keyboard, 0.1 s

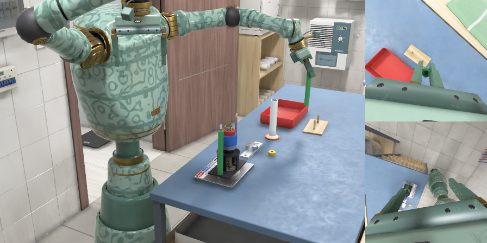R -115 282 1151, 0 100 0, -100 0 -3, 110. L 515 498 1770, 47 88 -2, -4 0 -100, 17. Base. Camera 753, -1 37 93, 100 2 0

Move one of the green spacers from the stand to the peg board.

L> d16 f13 w16 q1 x17
